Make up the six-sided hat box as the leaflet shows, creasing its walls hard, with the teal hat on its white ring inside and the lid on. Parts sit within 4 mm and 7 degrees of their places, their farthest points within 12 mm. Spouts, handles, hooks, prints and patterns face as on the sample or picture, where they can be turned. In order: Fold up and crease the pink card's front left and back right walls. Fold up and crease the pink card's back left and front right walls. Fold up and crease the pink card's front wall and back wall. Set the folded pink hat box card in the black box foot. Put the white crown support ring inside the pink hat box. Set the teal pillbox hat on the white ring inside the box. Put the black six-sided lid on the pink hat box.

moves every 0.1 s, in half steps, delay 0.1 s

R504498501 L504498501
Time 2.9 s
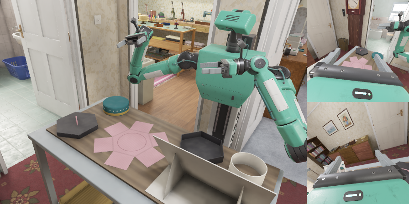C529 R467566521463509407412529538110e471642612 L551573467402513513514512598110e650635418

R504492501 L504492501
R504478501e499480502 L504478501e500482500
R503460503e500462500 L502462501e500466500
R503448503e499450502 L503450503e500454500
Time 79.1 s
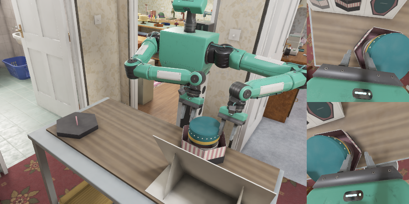C529 R544651481483597480424500565042e474604540 L585649446483597481424500565042e678590496

R496530505 L503528498
R496528505 L503528501
R498532504 L500532504
R501538502 L498540504
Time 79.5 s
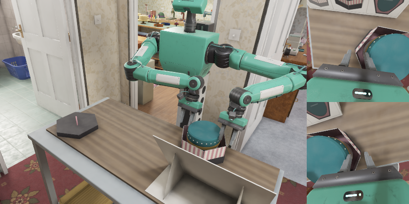C529 R543657481483597480424500565042e473608541 L586655445483597480424500565042e678591496

R500542500 L499542503
R501542502 L498542504
R499538503 L499538505
R499532503 L499532505
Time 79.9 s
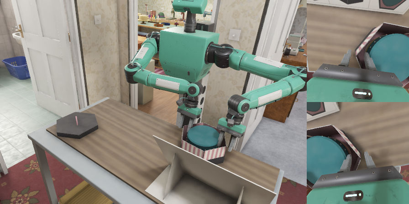C529 R543665481483597480424500565042e474611542 L586663445483597480424500565042e677592495

R499522503 L500522504
R500514504 L501512502
R496504505 L503506501
R493504509 L504504500
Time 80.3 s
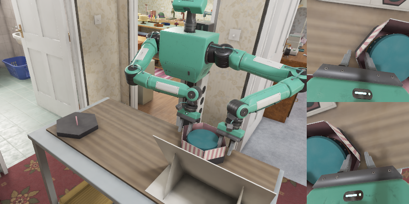C529 R543670481483596480424500565041e474613543 L586668445483597480424500565041e677593495

R493502509 L506504499
R495498508 L505498497
R496494505
R498496504 L501496502
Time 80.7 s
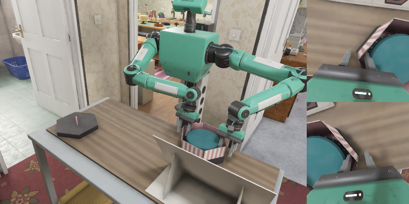C529 R542671482483597480424500565042e472614543 L587669444483597481424500565042e677593495

hold
hold
R499488503 L499486503
R499474503 L499472503
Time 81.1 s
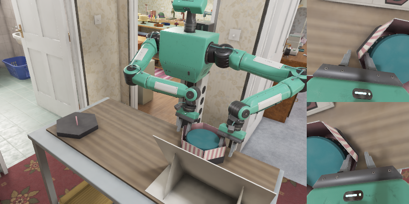C529 R542671482483597480424500565042e472614543 L587669444483597481424500565042e677593495

R499454503 L499452503
R498440504500498500500 L503440501498500501500
R488434507498496501500 L506434499498504504500
R478440513497494499500 L511438496498508504500
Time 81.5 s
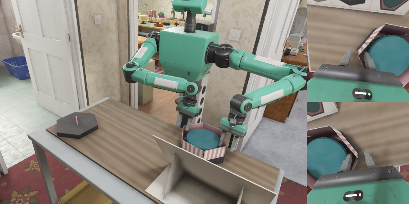C529 R541661483483596480424500565042e471610542 L588659444483596480424500565042e679591496

R453454523494490501500 L523448488495514508500
R432470534491484501503 L535460484491520512500
R414482542489478502500 L546468479490526518500
R405488548488474503500 L551474476488530519500e535470551
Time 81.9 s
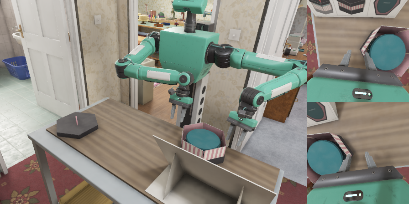C529 R528653489486595472417504555045e454605549 L594649440471593478435498576042e686584506

R400492548488474503500 L555476474488532519500e533480550
R401494545488476503500 L553478475487532522500e524480544
R400494543488476503500 L554478477487532522500e521486539
R398494540488476503500 L554478477488530519500e516492530
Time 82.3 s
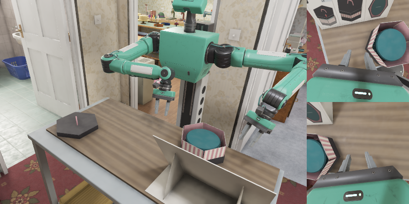C529 R507651498490592461408506539045e432603565 L606645434453586479454497589042e692579516

R396496537489478502500 L551476476488530519500
R396498532489478502500 L547478481490528518500
R394500526489478502500 L536482486491522512500
R392500523489480502500 L524488493493516509500
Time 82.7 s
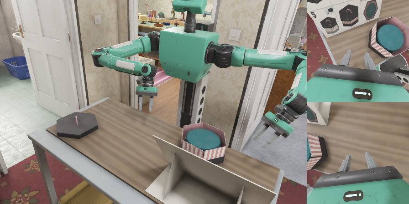C529 R488651504495589454403507524045e418602582 L615641430440578483470499595042e693579519

R391502521489482502500 L511492498496508505500
R393502520489480502500e460490608
R392502518489480502500e466486607
R390502519489482502500e474486601
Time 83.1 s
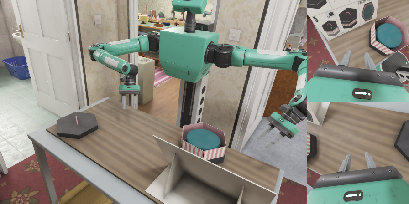C529 R466652508501585447401508509045e407601606 L617640429437576484475500597042e694579520

R390504519489482502500
R392502518489480502500
R392502518491480501500
R392502518489480502500
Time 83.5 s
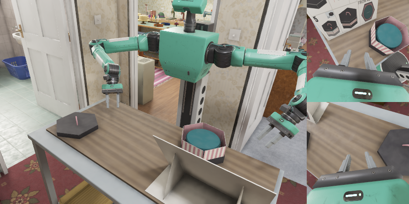C529 R440653512509580441400507493045e402598631 L617640429437576484475500597042e694579520

R392502518489480502500
R392502518490480503500
R392502518490482503500 L501498502
R393504520489482502500e502502527
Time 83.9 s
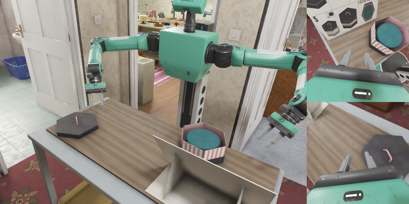C529 R421653515516577438402505481045e402598640 L617640429437576484475500597042e694579520

R393504520489480502500
R396504518489480502500
R411512511492484502500
R432522503492486502500
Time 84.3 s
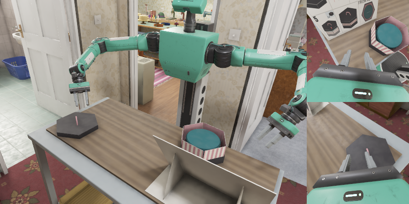C529 R396655519524572435406502467045e403601644 L617640429438576484475500597042e694579520

R461534493
R485542486497496502500
R498536485498498501500
R503526489
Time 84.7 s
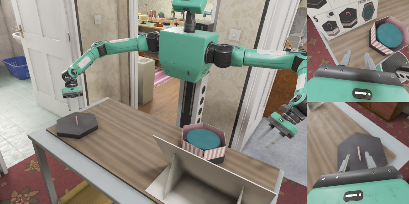C529 R391662516527571435407501463045e403605641 L617640429438576484475500597042e694579520

R502512496
R503504501
hold
hold
hold
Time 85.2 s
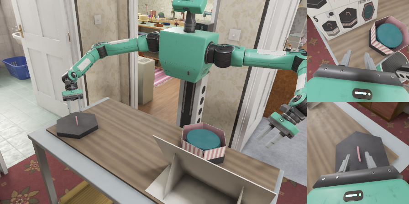C529 R391665515527571435407501462045e404607639 L617640429438576484475500597042e694579520

hold
L501500502
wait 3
R501502497
R503508493
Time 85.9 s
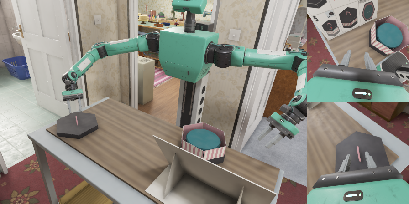C529 R391665515527571435407501462045e404607638 L617640429438576484475500597042e694579520

R506516487500502500500
R506522483
R507524480
R508524479
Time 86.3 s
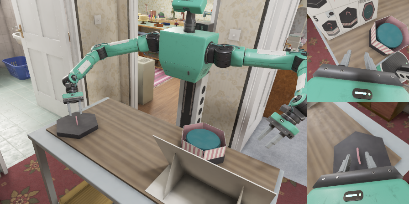C529 R393669511526571435407501463045e404609634 L617640429438576484475500597042e694579520

R509522480
R509520483
R507514489
R503508493
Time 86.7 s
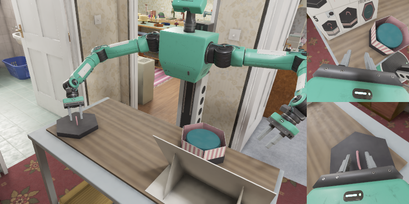C529 R394673507526571435407501463045e405612631 L617640429438576484475500597042e694579520

hold
hold
R499498503500500500460
R501498502500500500460
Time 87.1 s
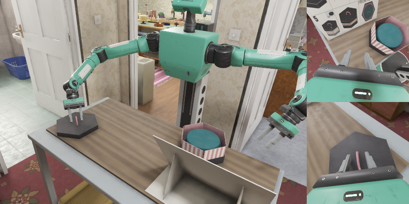C529 R394674507526571435407501463032e405612630 L617640429438576484475500597042e694579520

R501498502500500500468
hold
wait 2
R509484504
R519468505
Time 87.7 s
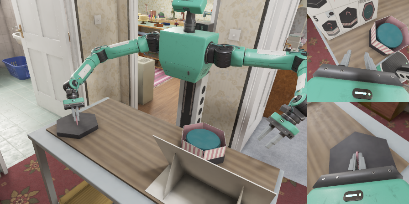C529 R395674507526571435407501463006e405612630 L617640429438576484475500597042e694579520

R535444504498498501500
R551428507500496500500
R563420509500494500500e491460517
R575428509500492500500e493462516
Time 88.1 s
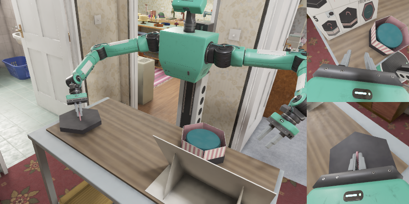C529 R401664507527571435407500462006e404607633 L617640429438576484475500597042e694579520

R590444509499492498500e495468510
R599458510499492498500e497480507
R607470511500492500500
R611476510500492500500
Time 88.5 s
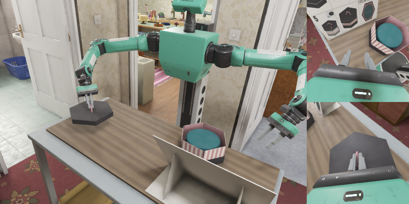C529 R422651509530571436410500457006e402600636 L617640429438576484475500597042e694579520

R613482509500490500500
R613482509500490500500
R613482509499492498500
R612484508499492498500e500490465
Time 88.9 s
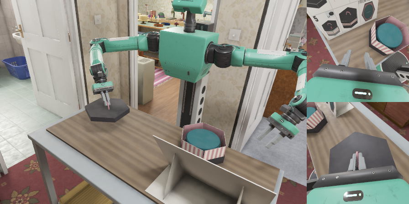C529 R442648510534571438412500452006e402599634 L617640429438576484475500597042e694579520

R612486505500490500500e501494455
R614486504500490500500e506500443
R613490502502492499500e506506440
R612490500500492500500e509508434
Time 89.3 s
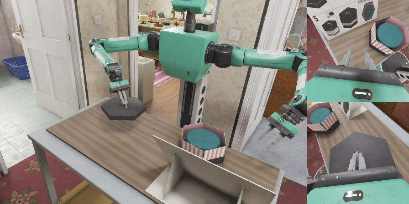C529 R469645510538571440416500446006e403598622 L617640429438576484475500597042e694579520

R613490498499490498500e514510426
R614492495499490498500e519512419
R611494492500490500500e525518413
R608494486498490501500e532518409
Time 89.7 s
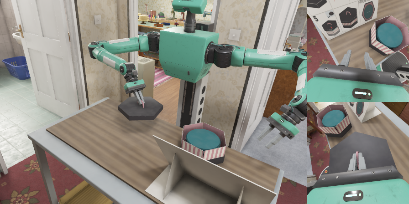C529 R493644509542571443419500441006e407601606 L617640429438576484475500597042e694579520

R606494479497492499500e539514405
R605494472497492499500
R600494464496490498500
R598494458496490498500
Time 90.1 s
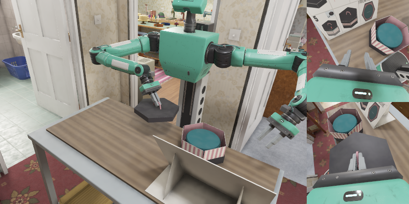C529 R515643503545570445423499436006e416604586 L617640429438576484475500597042e694579520

R593494449496490498500e564506408
R592490443495492499500e568498411
R589490438495492499500
R589492435495490499500
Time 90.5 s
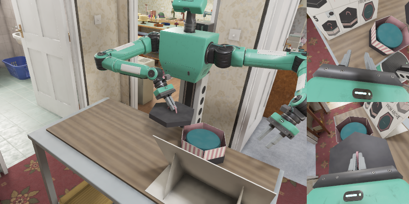C529 R532642493550568446427499431006e426605572 L617640429438576484475500597042e694579520

R587492431493490497500
R585492433492492498500e579500434
R580494436492492498500
R572498441495494499500
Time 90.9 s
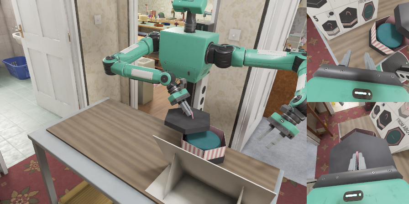C529 R553641477554565447433496426006e446605554 L617640429438576484475500597042e694579520

R560504452497496499500
R546508463497498499500
R528508476
R515506486
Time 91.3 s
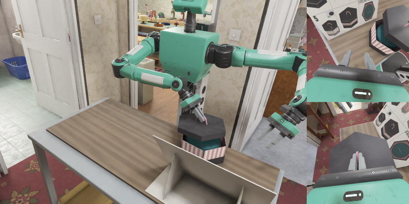C529 R565642468556564448435495424006e456606548 L618640429438576484475500597042e694579520

R507502496
hold
hold
R497502502
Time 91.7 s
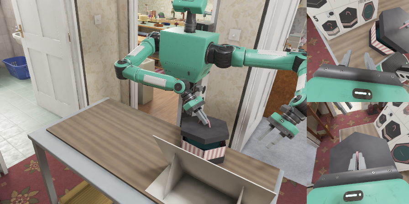C529 R567643466556564447435495424006e459607547 L617640429438576484475500597042e694579520

R496508500
R496514498
R497518495500502500500
R500518493
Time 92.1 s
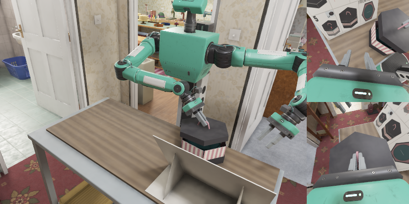C529 R566646465556564447435495425006e459609547 L617640429438576484475500597042e694579520

R503512489
R504506488500500500500
R505504490503500501500
R505506492507500503500
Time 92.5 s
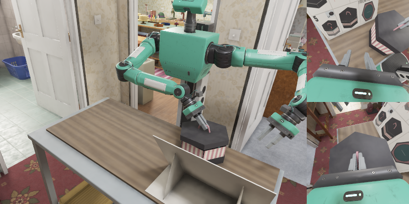C529 R567649462556564447434496425006e461610547 L617640429438576484475500597042e694579520

R502508496509500504500
R500512500509500504500
R499514503509500504500
R499516505507500503500e510498497
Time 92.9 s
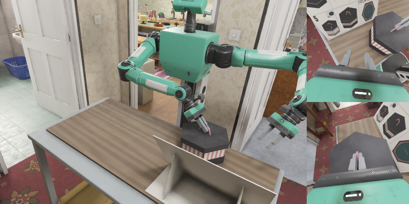C529 R567652461554569452434499425006e464609545 L617640429438576484475500597042e694579520

R499516505504500502500e508500498
R499516505e506506499
R498514504e504508500
R499508503
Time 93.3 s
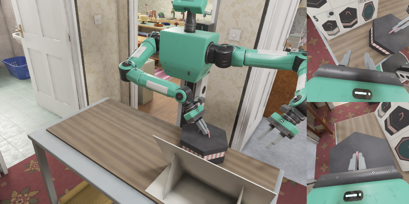C529 R567655461553571454434500425006e465609545 L617640429438576484475500597042e694579520

R498506501500500500500
hold
hold
R499506503500500500533
hold
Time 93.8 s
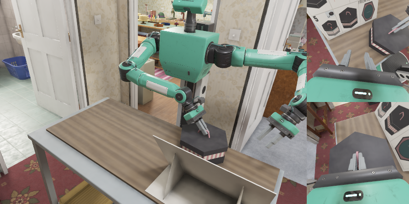C529 R567655461553571454434500425006e465609545 L617640429437576484475500597042e694579520

hold
hold
R499494505
R493490509 L499496503
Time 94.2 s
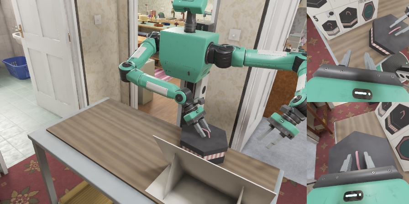C529 R567656461553571454434500425039e465610545 L617640429438576484475500597042e694579520

R487482513
R476470522
R466458532
R453448542
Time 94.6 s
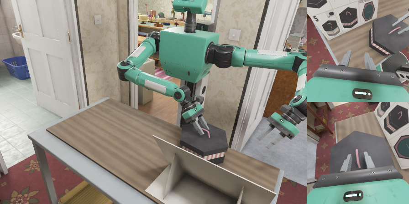C529 R564652464553571454434500425039e459607547 L617640429437576484475500597042e694579520

R445444552
R437440559
R434440561
R434440558e431464544
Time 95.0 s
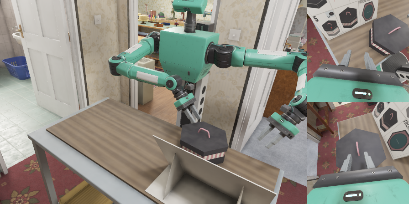C529 R554642473553571454434500425039e448602552 L617640429437576484475500597042e694579520

R440446555e438468544
R454458544e457472533
R469472530
R486486515
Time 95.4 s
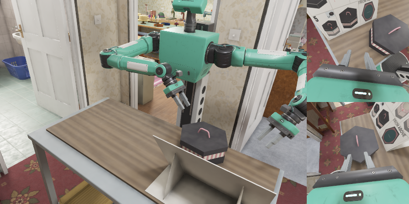C529 R541631484553571454434500425039e434595562 L617640429438576484475500597042e694579520

hold
hold
hold
hold
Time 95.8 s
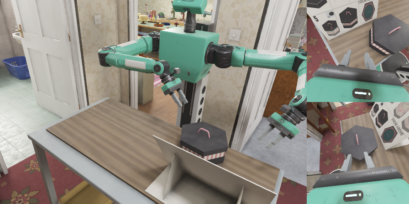C529 R540630485553571454434500425039e433595563 L617640429437576484475500597042e694579520

hold
hold
hold
hold
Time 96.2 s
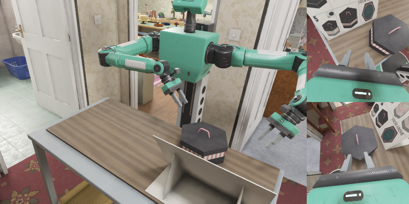C529 R540630485553571454434501425039e433595563 L617640429438576484475500597042e694579520

hold
hold
hold
hold
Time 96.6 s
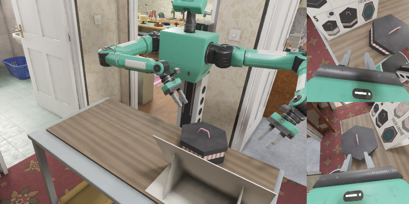C529 R540630485553571454434501425039e433595563 L617640429438576484475500597042e694579520

done
